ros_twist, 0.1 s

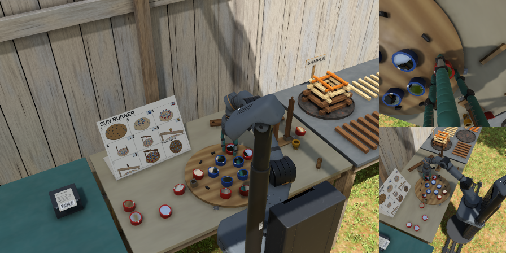R 632 -199 31, 0 0 -100, 100 -5 0, 59. Base. Camera -670 672 1409, 71 -35 -62, -47 -88 -4

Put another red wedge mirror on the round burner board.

twist: {linear: {x: 0.000, y: 0.000, z: 0.000}, angular: {x: 0.00, y: 0.00, z: 0.00}}
gripper: {position: 0.064}
cmd_vel: {linear: {x: 0.000, y: 0.000}, angular: {z: 0.00}}
